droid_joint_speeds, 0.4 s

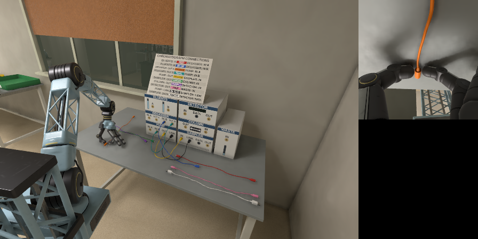R joints -26 45 -15 92 15 67 99, 658 183 5, -38 -4 -92, -7 -99 7, 14, tips 0 -20 156, 30 125 157, 0 18 160, -30 125 157. Torso joints 395. Base. Camera -340 -492 774, 88 13 -45, 16 -99 4

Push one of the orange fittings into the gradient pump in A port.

[0.00, 0.00, 0.00, 0.00, 0.00, 0.00, 0.00, 0.98, 0.000, 0.007, 0.000, 0.000, 0.000, 0.000, 0.000, -0.012, 0.000, 0.000, 0.000, 0.000, 0.000, 0.000, 0.000, 0.000]
